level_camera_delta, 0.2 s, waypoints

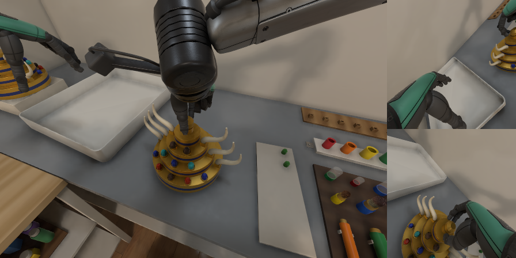R -13 245 264, 0 100 0, 9 0 100, 34, tips 15 22 124, 24 70 125, 6 72 126, -10 41 62, -22 40 56. L -326 182 346, 0 100 0, -57 0 -82, 96, tips 15 12 123, 21 -106 124, 4 -106 125, -13 -107 122, -28 -104 102. Base. Head -3 31. Camera 405, 1 72 70, 100 -1 0

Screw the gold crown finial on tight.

R501501500500443500501t500499500i500501500m500500500r500500501l500500501 L500500500500500500500 B500500500
